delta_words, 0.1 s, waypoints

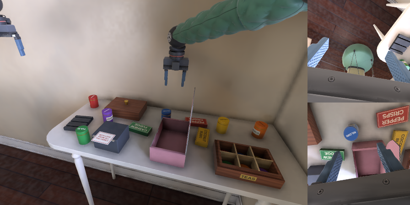R 103 275 709, 0 100 0, 99 0 -15, 68. L -684 154 764, 0 100 0, 100 0 1, 110. Base. Camera 505, 1 47 88, 100 -1 0

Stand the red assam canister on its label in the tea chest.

R left 79 down 17 away 27 cw 1 L right 0 tipaway 0 B500500500
